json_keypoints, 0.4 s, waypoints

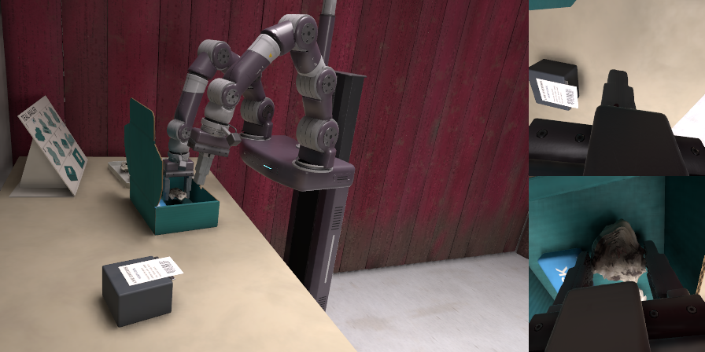R 406 -78 36, 0 0 -100, -100 0 0, 62. L 465 246 210, 21 -1 -98, -98 1 -21, 0. Base. Camera 859 1165 551, -51 -80 -30, -86 50 11
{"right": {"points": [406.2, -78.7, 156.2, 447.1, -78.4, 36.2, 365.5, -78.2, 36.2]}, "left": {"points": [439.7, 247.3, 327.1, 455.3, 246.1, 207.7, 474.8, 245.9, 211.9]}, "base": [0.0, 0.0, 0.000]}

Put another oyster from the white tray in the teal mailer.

{"right": {"points": [405.6, -79.0, 146.4, 442.8, -78.7, 26.5, 369.0, -78.5, 26.3]}, "left": {"points": [440.0, 247.3, 327.0, 455.4, 246.2, 207.6, 475.1, 245.9, 211.8]}, "base": [0.0, 0.1, 0.000]}
